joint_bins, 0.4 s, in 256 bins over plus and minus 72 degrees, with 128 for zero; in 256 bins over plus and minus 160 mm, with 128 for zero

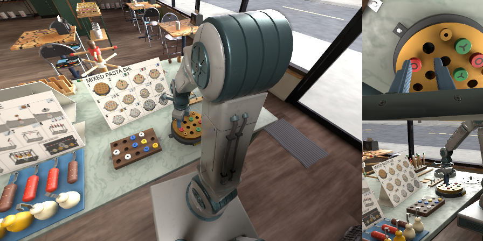R joints -14 6 -15 131 3 43 -56, 404 2 91, -1 1 -100, 80 -60 -1, 34. Torso joints 441. Camera -3 127 627, 61 -19 -77, -30 -95 0

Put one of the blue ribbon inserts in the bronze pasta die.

112 127 140 130 126 127 157 80 128
